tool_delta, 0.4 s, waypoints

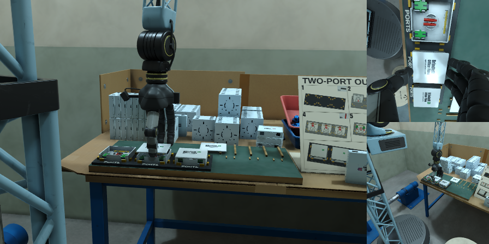R -74 265 920, -1 100 1, 13 -1 99, 82, tips 0 -49 176, 30 57 178, 0 56 178, -30 57 178. Base. Camera 339, 0 21 98, 100 -1 0

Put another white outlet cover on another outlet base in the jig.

R499498503501500499486t500505500i500498500m500497500r500497500 B500500500
